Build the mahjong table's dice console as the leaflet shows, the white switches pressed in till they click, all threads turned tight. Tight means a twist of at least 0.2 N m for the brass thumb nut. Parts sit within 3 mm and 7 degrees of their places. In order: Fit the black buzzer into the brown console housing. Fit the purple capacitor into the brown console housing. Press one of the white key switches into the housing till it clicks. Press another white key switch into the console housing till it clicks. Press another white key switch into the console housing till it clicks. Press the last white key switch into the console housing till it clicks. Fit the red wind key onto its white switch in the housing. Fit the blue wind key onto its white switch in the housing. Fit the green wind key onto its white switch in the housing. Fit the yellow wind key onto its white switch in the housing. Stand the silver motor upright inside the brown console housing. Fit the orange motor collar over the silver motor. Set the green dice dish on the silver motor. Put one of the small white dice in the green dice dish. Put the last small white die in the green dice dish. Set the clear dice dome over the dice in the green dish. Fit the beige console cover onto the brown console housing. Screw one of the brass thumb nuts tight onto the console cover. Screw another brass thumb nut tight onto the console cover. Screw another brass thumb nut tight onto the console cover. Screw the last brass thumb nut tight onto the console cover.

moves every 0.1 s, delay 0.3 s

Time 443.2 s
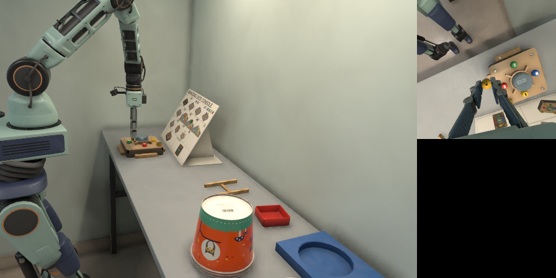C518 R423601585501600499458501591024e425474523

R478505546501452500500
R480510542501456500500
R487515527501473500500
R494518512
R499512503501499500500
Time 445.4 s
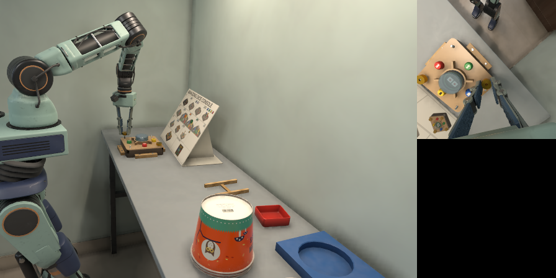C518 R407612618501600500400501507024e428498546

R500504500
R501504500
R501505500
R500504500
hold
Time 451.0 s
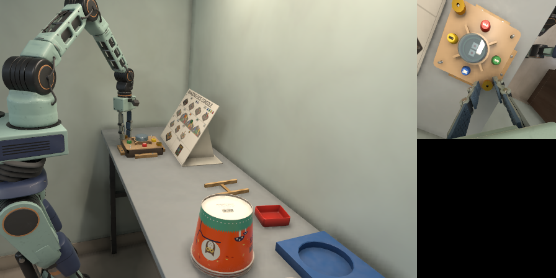C518 R407616618501600500480500402036e384483562

R500500500499440501500
R500500500499440500500
R499500500500441500500
R499500500500440501500
R500500500500441501500
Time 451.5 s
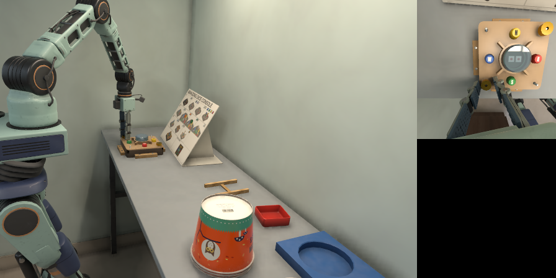C518 R407616618501600500585499448036e395483558

R500500500500441500500e523507492
R500500500500441500500
R500500500500440500500
R500500500500440500500
R499500499500440500500
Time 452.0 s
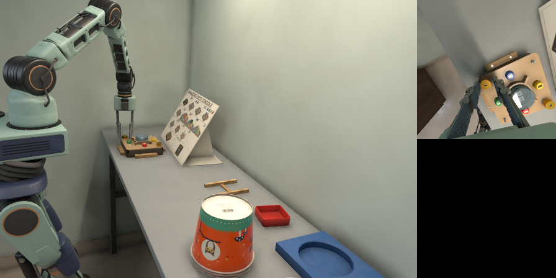C518 R407616618501600500590499544036e407486554

R500501499499441500500
R500500500499441500500
R500500501500440501500
R500500500500440501500
R500500500500441500500
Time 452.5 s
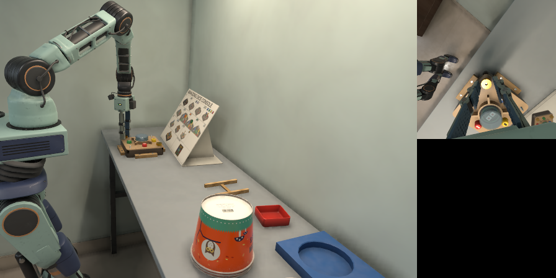C518 R407616618501600499500501600036e417491551

R499500500500442500500
R500500500500451500500
R500501500500462500500
R500500500500473500500
R500500500500482501485
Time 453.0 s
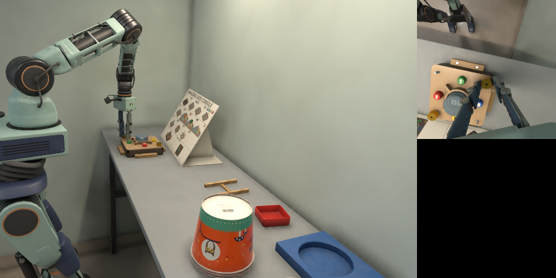C518 R407616618501600499408502539036e425497548

R500500500500491501500
R500500500
hold
hold
R501500500500501499493
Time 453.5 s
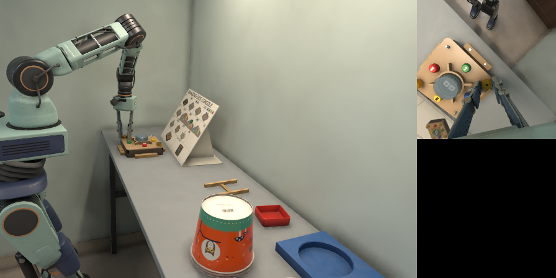C518 R407616618501600499400501510026e427499547

R501500500500500499504
hold
hold
hold
hold
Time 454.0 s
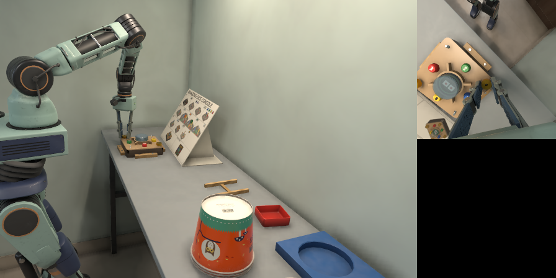C518 R407616618501600500400501510026e427499548

R501500500500525500500e497496501
R501500500500550500500
R501500500500559499500
R501500500500561499500
R501500500500562499500
R501500500500561499500
R501500500499560499500e484490506
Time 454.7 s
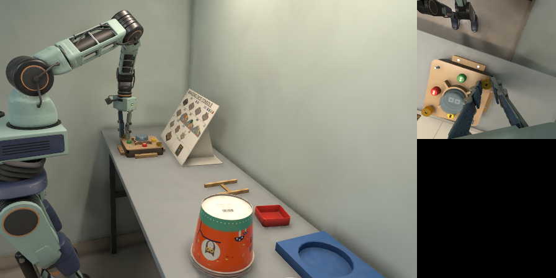C518 R407616618501600500429500571026e422494549

R501500500499561500500
R502500500500560500500
R502500500500559499500
R502500500500561499500
R502501500499560499500
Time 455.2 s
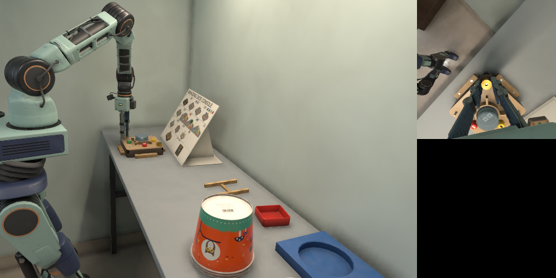C518 R407616618500600500534500594026e413488552

R502501500499560499500
R502501500500560499500
R502501500500561499500
R502501500500560499500
R502501500500560499500
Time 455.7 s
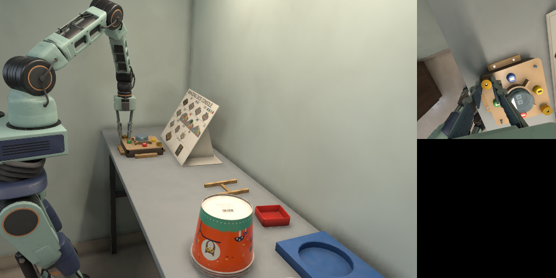C518 R406616618500600500600500500026e402484556

R502501500500560499500
R503501500500560499500
R503501500500560499500
R503501500500560499500
R503501500500560498500e479501507
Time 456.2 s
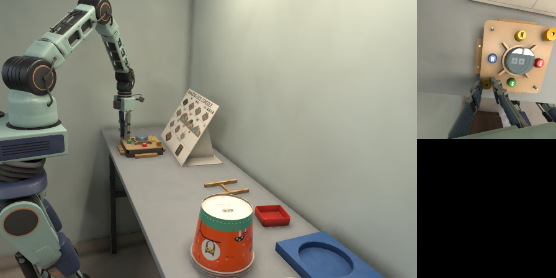C518 R406616618500600500554500416026e391483560

R503501500500560498500
R503501500500560499500
R501501500500560499500
R501501501500560499500
R502501501501561499500
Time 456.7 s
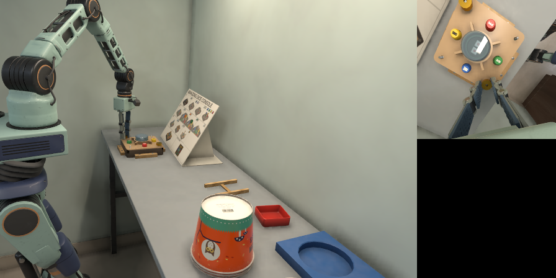C518 R407616618500600500438500422025e380483563

R503501502501559498500
R504501502501549498500
R504501502500538498500
R505501502500527498500
R505501502501519498511
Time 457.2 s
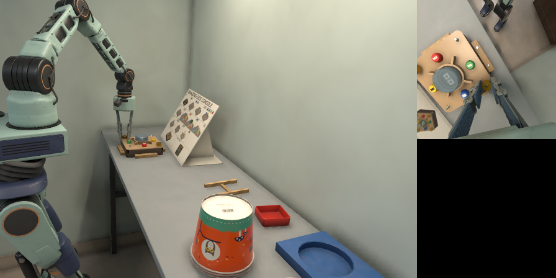C518 R406616617500600499401500515024e369486566

R506501502501510498500
hold
hold
R499500499500495499500
R499500499500475500500
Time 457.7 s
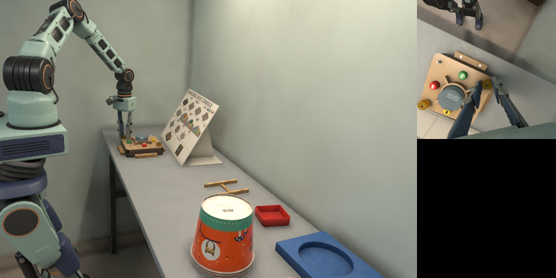C518 R407616618501600500410501544036e366488567

R500500499499453500500
R500500500499442500500
R500500500499440500500
R500500500500441501500
R500500500500441501500
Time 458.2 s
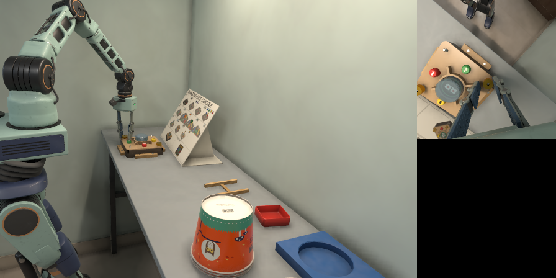C518 R407616618502600500400502498036e371485565

R499500500499440501500
R499500500499440500500
R500500500500440500500
R500500500500440501500
R500500500499441501500
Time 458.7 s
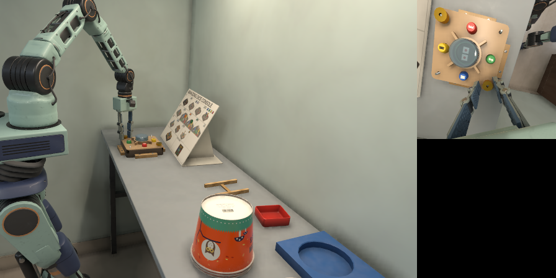C518 R407616618501600500469500405036e382483562

R499500500499441500500
R499500500500441500500
R499500500500440501500
R500500500499441501500
R500500500499440500500
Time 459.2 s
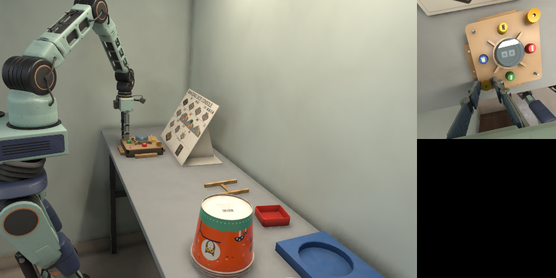C518 R407616618502600500564499423036e393483559

R500500500500441500500
R500500500500441501500
R500500500500440501500
R500500500500440500500
R499500500500441500500
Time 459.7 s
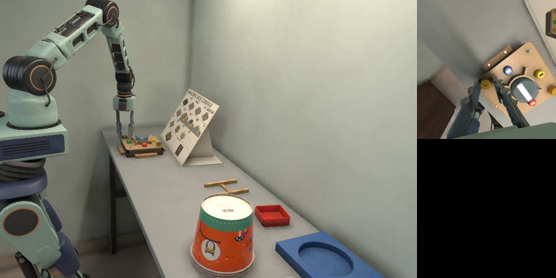C518 R407616618501600500597499523036e405485556

R499500500500440500500
R500500500500441500500
R500500500500441500500
R500501500500440500500
R500500500500441500500
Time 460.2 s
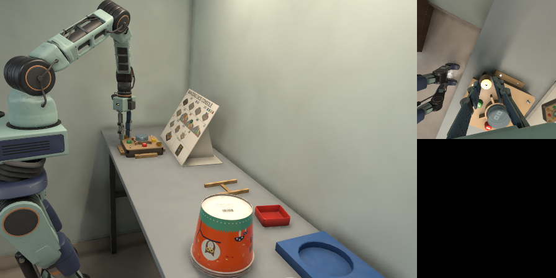C518 R407616618501600500522500598036e415489552

R499500500500441500500
R500500500500442500500
R500500500500451500500
R500500500500462500500
R500500500499473500500
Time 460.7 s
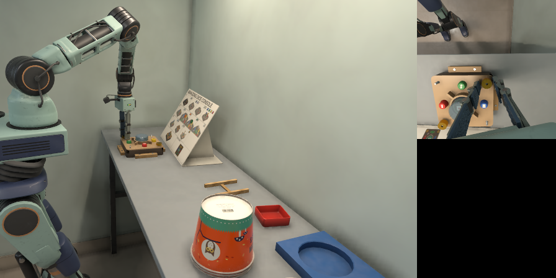C518 R407616618502600500416501554036e423495549

R500500500499482500479
R500500500500491501500
hold
hold
hold
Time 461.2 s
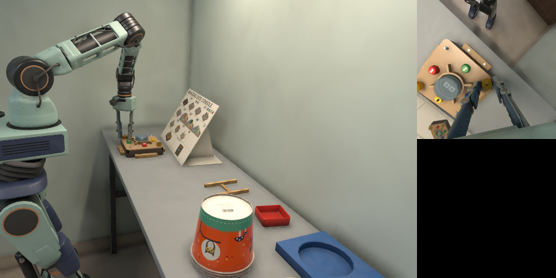C518 R407616618501600499401501511032e426498548

hold
hold
hold
R501500500500524499500
R501501500500548499500
R501501500500558500500e488489505
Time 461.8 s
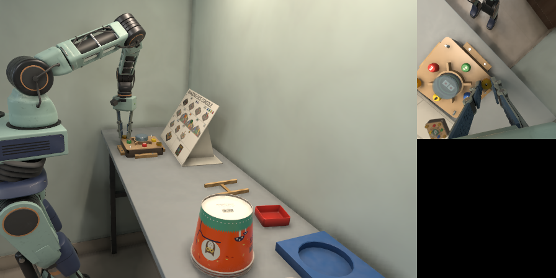C518 R407616618501600500400501510025e427499548

R501501500500558500500
R501501500500558499500
R501501500499557499500
R501501500499558500500
R501501500500557499500
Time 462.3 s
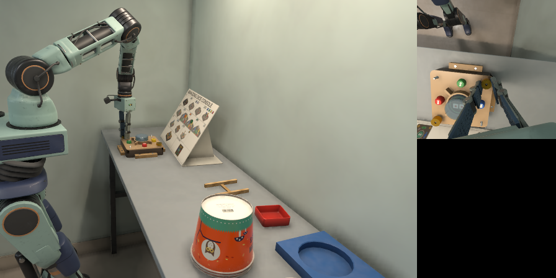C518 R407616618501600500454500589025e420492550

R501501500500558499500
R501501500500558499500e483493506
R501501500500558500500
R501501500500558500500
R501501500499558499500
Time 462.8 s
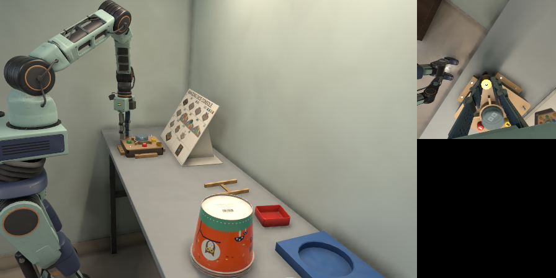C518 R407616618501600500547499588025e410487553

R502501500499558499500
R502501500500557499500
R502501500500557499500
R502501500500558499500
R503501500500558499500
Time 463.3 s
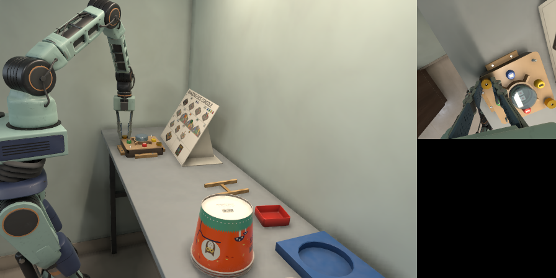C518 R406616618501600500600499500025e400484557

R503501500500558499500
R503501500500557499500
R503501500500558499500
R503501500500558499500
R503501500500557498500
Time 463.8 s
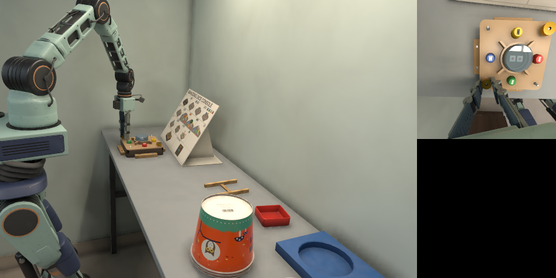C518 R406616618500600500548500412025e389483560

R503501499500555498500
R501501500500547499500
R502501500500537499500
R502501501500527499500
R502501501500520499500
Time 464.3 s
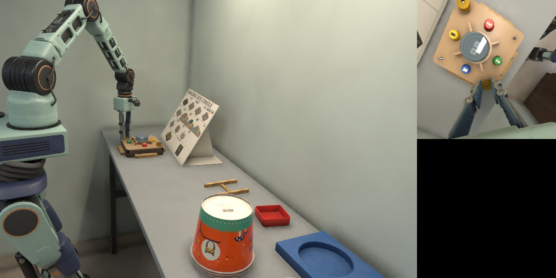C518 R407616618500600500448500415024e379484563

R502501501500517499500
R502501501500516499500
R503501501500516499500
R503501501500515499500
R503501501500516499500
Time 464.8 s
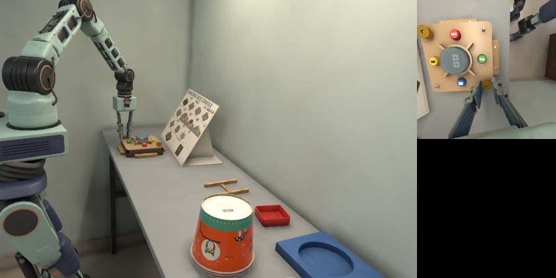C518 R406616618500600500416500446024e375484564

R503501501500516499500
R503501501500516499500
R503501501500516499500
R503501501500516499500
R504501501500516499500
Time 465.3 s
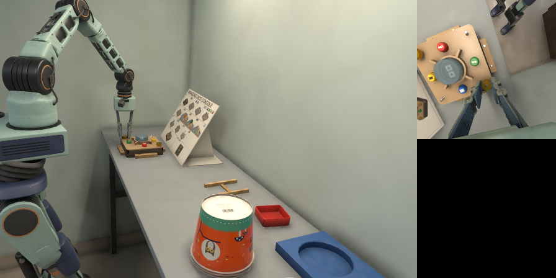C518 R406616617500600500404500473024e371485565

R504501501500516499500
R504501501500516499500
R504501501500517499500
R504501501501516498500
R504501501501512498500
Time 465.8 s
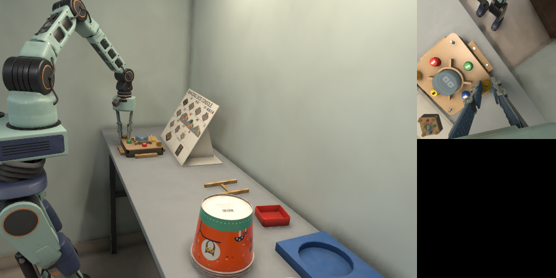C518 R406616617500600499400500506024e369487566

R505501501500508499500
R505501501500507499500
R505501501500506499500
R501500500500498500500
hold
